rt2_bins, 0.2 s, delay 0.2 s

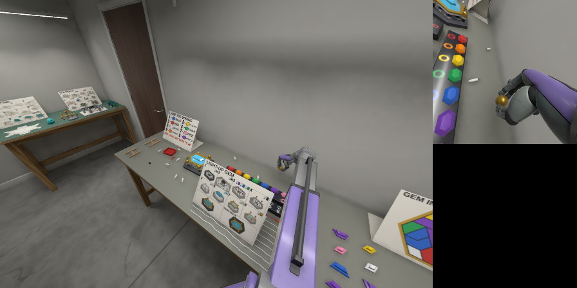R 628 -416 1027, 0 -1 -100, 99 10 0, 18, tips 15 30 121, 24 63 123, 7 64 122, -9 29 67, -17 30 57. Base. Camera 42 151 1703, 80 -17 -57, -21 -98 0

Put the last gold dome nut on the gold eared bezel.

0 129 128 132 128 128 130 245 128 128 128 128 128 128 128 128 128 128 128 127 128 128 128 128 128 128
